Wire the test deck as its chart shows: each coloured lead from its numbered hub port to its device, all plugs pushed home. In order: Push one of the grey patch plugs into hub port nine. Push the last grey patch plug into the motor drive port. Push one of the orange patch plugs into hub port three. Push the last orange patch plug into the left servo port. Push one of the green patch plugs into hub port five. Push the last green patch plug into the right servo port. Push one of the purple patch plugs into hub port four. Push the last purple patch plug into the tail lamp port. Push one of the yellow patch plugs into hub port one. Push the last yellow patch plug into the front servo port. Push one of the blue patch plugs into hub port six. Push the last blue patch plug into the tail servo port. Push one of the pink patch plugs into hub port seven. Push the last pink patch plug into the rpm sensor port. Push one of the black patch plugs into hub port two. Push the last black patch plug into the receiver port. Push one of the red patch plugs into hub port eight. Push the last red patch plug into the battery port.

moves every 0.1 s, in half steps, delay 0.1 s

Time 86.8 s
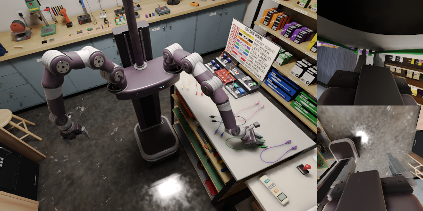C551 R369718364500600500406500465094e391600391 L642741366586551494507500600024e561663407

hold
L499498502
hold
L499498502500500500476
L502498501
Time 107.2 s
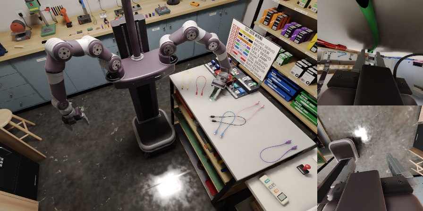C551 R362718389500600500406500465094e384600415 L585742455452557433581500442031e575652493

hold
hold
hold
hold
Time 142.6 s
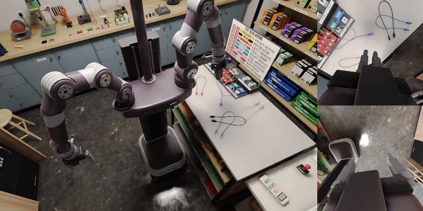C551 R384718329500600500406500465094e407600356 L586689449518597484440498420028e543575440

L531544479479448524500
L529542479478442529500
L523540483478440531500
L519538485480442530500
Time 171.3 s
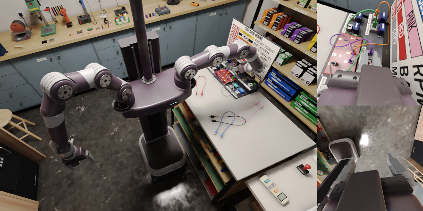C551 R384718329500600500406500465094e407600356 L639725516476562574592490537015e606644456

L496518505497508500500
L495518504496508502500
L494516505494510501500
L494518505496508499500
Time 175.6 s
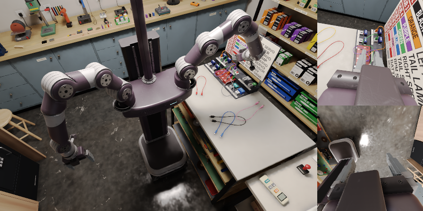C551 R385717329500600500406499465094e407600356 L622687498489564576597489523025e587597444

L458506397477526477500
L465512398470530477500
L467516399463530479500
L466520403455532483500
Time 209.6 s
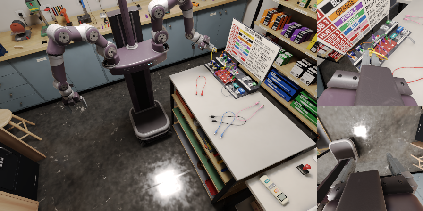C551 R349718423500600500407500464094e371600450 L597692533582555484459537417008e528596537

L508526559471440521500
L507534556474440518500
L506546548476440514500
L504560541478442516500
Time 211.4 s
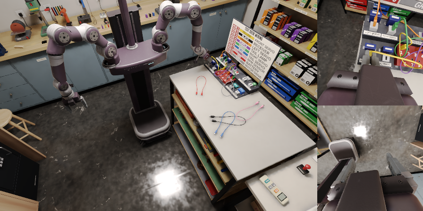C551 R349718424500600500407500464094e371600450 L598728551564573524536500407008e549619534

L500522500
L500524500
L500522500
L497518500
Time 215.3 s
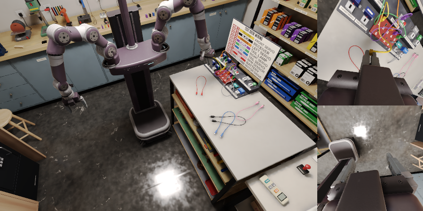C551 R349718423500600500407500464094e371600450 L588709510533594499574473438008e541592517

L511496427453466525500
L510496425452466526500
L510500422452466526500
L510506419450464525500
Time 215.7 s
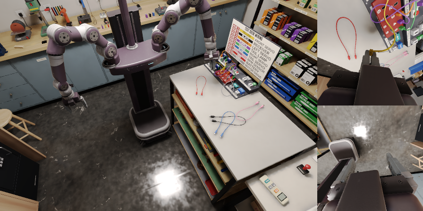C551 R349718423500600500407500464094e371600450 L590709494520595474590472468008e548593516

L508518421450464525500
L509532426452466523500
L508556443454466523500
L505576464459470521500
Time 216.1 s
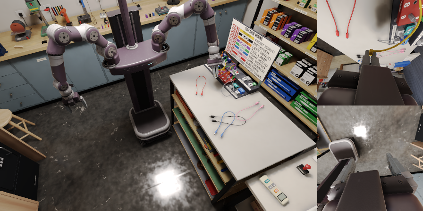C551 R349718423500600500407500464094e371600450 L592713477513584447599484500008e556603514

L503582482468476516500
L501578496478482509500
L499560502489490504500
L498540503496496502500
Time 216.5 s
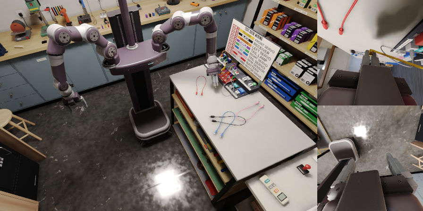C551 R350717423500600500407500464094e371600450 L593730472514571431598499519008e566623515

L496520502
hold
hold
hold
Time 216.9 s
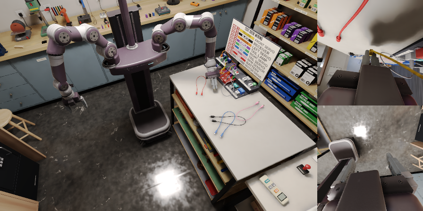C551 R349718423500600500407500464094e371600450 L593735472515569430598500521008e568629515

L502504501
L502508501
L499510502
L499510502
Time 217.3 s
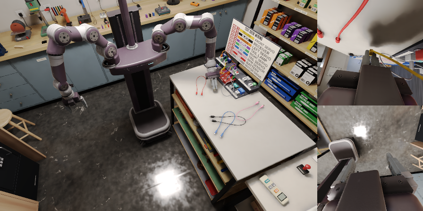C551 R349718423500600500407500464094e371600450 L593737472515569430598500521008e568630515

L499510502
L499510502
L499510502
L499510502
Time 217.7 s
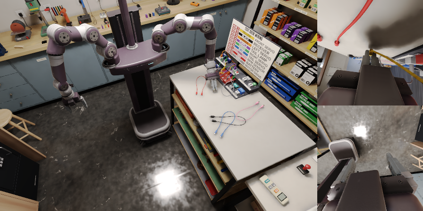C551 R349718423500600500407500464094e371600450 L593739472515569430598500521008e569632515

L499510502500498500500
L500510503
L500510503
L499498502
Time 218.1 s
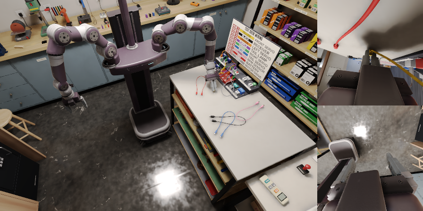C551 R349718423500600500407500464094e371600450 L593741472515569429598500522008e569635515

hold
hold
hold
hold
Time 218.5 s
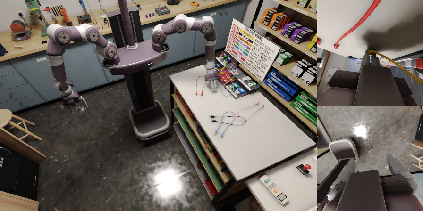C551 R349718423500600500407500464094e371600450 L593741472515570430598500522008e569634515

hold
L502498501500500500538
hold
hold
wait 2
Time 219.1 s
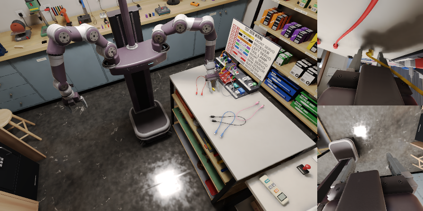C551 R349718423500600500407500464094e371600450 L593741472515570430598500522046e569634515

hold
hold
L499488502
L499478502
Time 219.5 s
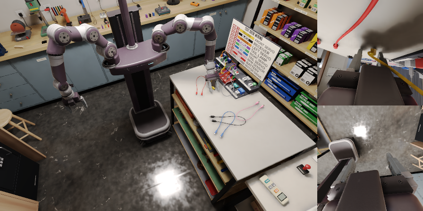C551 R349718423500600500407500464094e371600450 L593741472515570430598500522046e569634515

L499472502
L500472500500502497500
L502482501
hold
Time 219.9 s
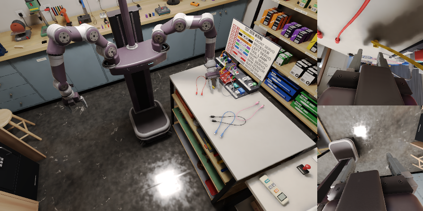C551 R349718423500600500407500464094e371600450 L593736472516570430598499521046e568630515

L499498502
hold
hold
hold
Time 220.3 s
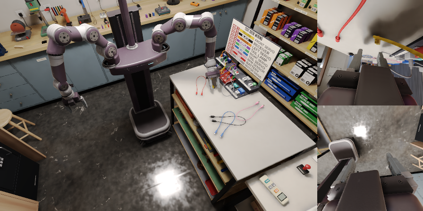C551 R349718423500600500407500464094e371600450 L593735472516569430598499521046e568629515

hold
hold
hold
L499474502
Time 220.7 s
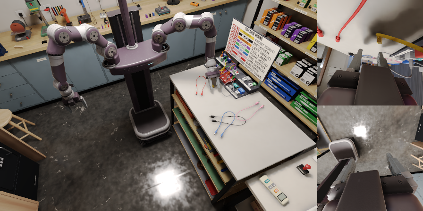C551 R349718423500600500407500464094e371600450 L593735472516569430598499521046e568629515

L501452506500498500500
L501452531499490502500
L498470554497480500500
L500504556497474500500
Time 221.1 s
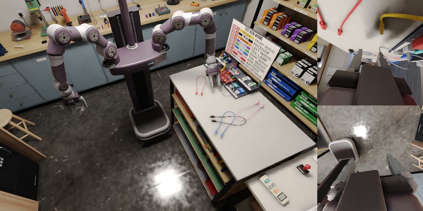C551 R349718423500600500407500464094e371600450 L593728475518569430597500524046e566622518

L502538540497476500500
L501546521500484500500
L500536507
L497520500
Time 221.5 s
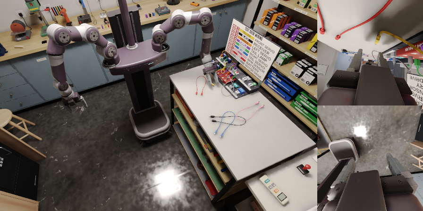C551 R349718424500600500407500464094e371600450 L594733483529568433592500539046e567626523

hold
hold
hold
hold
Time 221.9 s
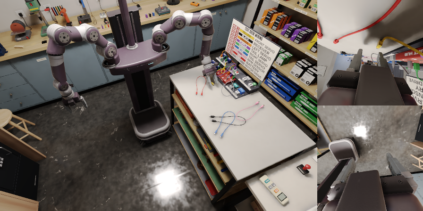C551 R349718423500600500407500464094e371600450 L593736483529569433592500540046e567628523

L500478503
L501458506
L501452521500502500500
L503462538500504500500
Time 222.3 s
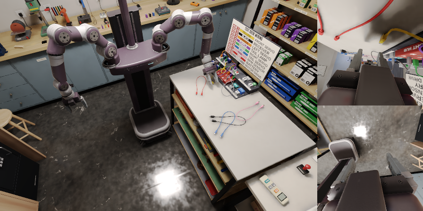C551 R350718423500600500407500464094e371600450 L593731484529569433592500540046e566624523

L505500539502504501500
L502540530502504501500
L502548514
L501532506
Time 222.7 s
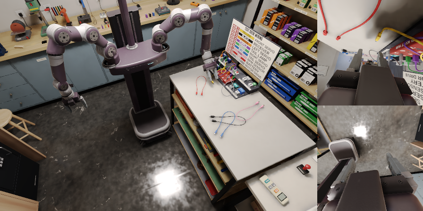C551 R349718424500600500407500464094e371600450 L594731491527569433593500537046e566624529

L499514502
hold
hold
hold
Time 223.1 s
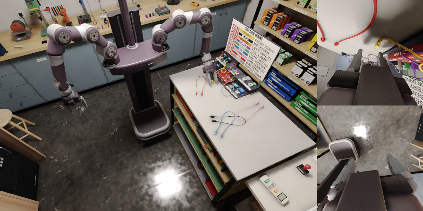C551 R349718423500600500407500464094e371600450 L594736492527569433593500537046e568628530

hold
hold
L499478502
L500452503
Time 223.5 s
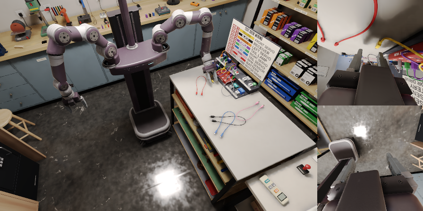C551 R349718423500600500407500464094e371600450 L594736492527569433593500537046e567628530

L502426507
L505410514499504502500
L506418528499506502500
L506448535500510500500
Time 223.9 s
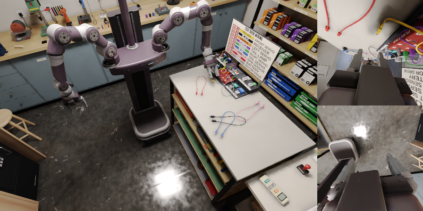C551 R349718423500600500407500464094e371600450 L594721493526569433593500536046e563615531

L505510526500512500500
L504568511499512502500
L502588504499508502500
L500580503500504500500
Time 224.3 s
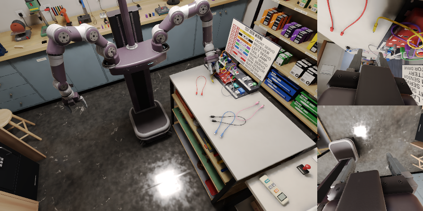C551 R349718424500600500407500464094e371600450 L595722498521569431596500529046e564617536

L499556502
L497534500
L497516500
hold
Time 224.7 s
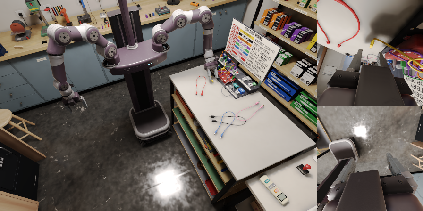C551 R350717423500600500407500464094e371600450 L596735498519569431596500527046e568629536

hold
hold
L500500503500500500478
L500502507500502500500
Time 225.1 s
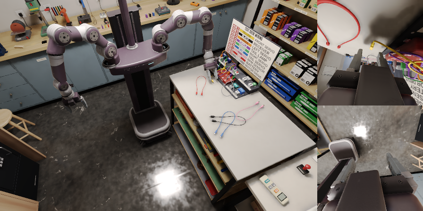C551 R349718423500600500407500464094e371600450 L595736498520569431596500527046e568629536

L500504510
L500506507
L499508504
L499510502
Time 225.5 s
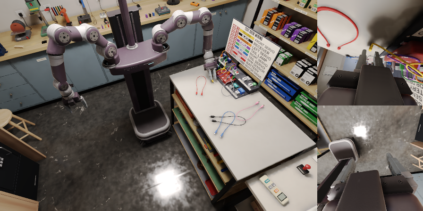C551 R349718424500600500407500464094e371600450 L596737500519569431596500527024e568631538

L499510502
L499510502
L500510500
L500510500
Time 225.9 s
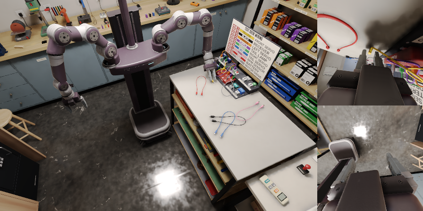C551 R349718423500600500407500464094e371600450 L595740500519569431596500527024e569633538

L497510500
L499510502
L500510500
L500498500
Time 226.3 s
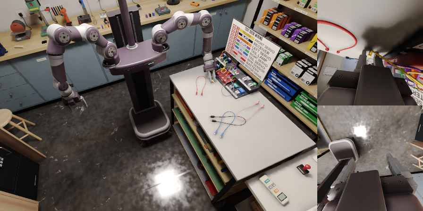C551 R349718424500600500407500464094e371600450 L595742500519569430596500526023e569635538

hold
hold
hold
hold
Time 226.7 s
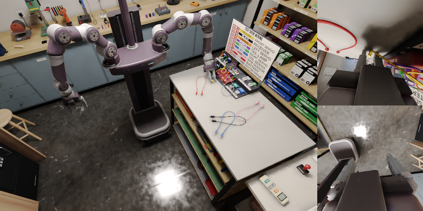C551 R350718423500600500407500464094e371600450 L595742500519570431596500527024e569635538

hold
L499498502500500500476
hold
L500500500
hold
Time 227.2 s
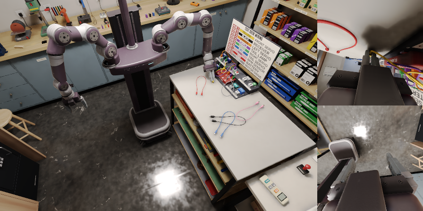C551 R349718423500600500407500464094e371600450 L595742500519570431596500527008e569635538

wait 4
L500494500
L500472500
L500446500505504496500
L499422502517514491500
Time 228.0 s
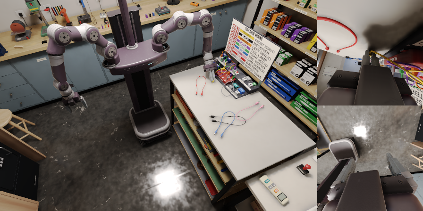C551 R350718424500600500407500464094e371600450 L596739500519570431596500527008e569633538

L498410503529526485500
L498412509539532479500
L501420518546536477500
L503434532550538475500
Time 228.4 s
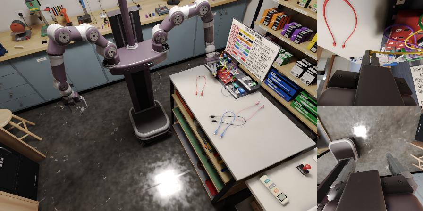C551 R349718423500600500407500464094e371600450 L595722501518580443598486510008e561612532

L504448544550538475500
L504462554550538475500
L505474559550538475500
L505482562551538473500
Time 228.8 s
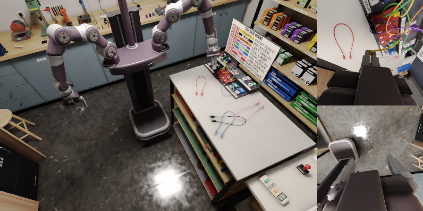C551 R349718423500600500407500464094e371600450 L596710510522593469592470476008e551596527

L504490561550536475500
L504494561548534477500
L502498560546534477500
L502502562546534477500
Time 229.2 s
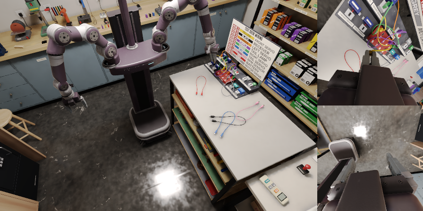C551 R349718423500600500407500464094e371600450 L597708522534594496576470442008e545593525

L503504565546532477500
L505506572547532475500
L505514575544534476500
Re498500499 L507530576543532477500e493558525
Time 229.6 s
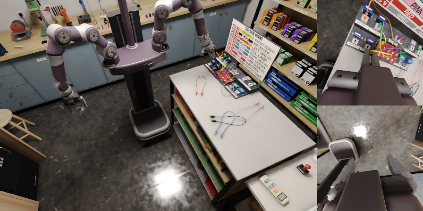C551 R349718423500600500407500464094e371600450 L597708536551585516554483418008e538598527

L505548569536526480500
L502568547523516487500
L500576520509506495500
L499562504
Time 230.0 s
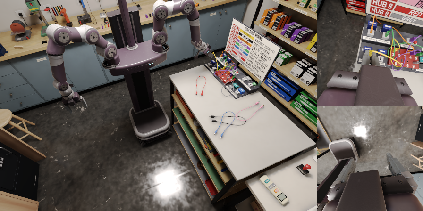C551 R349718424500600500407500464094e371600450 L598718550565572524536499407008e540611533

L497540500
L497516500
hold
L499500502
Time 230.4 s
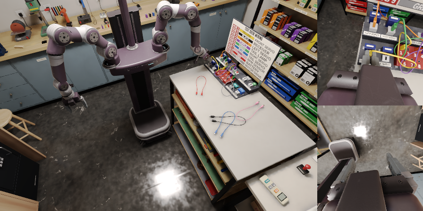C551 R350718423500600500407500464094e371600450 L598728550565572525536500407008e544620533

hold
hold
hold
L500506500
L500514500
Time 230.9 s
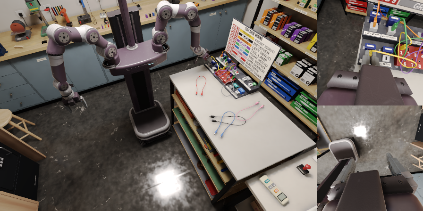C551 R349718424500600500407500464094e371600450 L598728551565572525536500407008e544620534

L500514500
L502510501
L500506500
hold
